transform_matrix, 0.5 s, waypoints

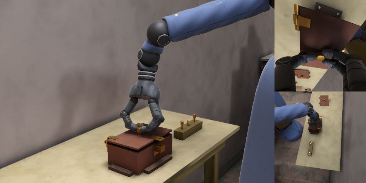R 648 256 107, -30 22 -93, -66 -75 3, 13, tips 0 -21 159, 15 15 159, -15 16 160. Base. Camera -452 551 562, 93 -25 -26, -26 -97 -2
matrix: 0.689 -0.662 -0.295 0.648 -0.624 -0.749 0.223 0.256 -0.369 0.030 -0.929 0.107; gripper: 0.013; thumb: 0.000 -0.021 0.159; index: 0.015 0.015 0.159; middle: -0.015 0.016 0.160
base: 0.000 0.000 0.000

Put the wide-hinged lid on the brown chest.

matrix: 0.689 -0.662 -0.294 0.648 -0.624 -0.749 0.224 0.256 -0.368 0.029 -0.929 0.098; gripper: 0.000; thumb: 0.000 -0.008 0.153; index: 0.015 0.005 0.155; middle: -0.015 0.004 0.153
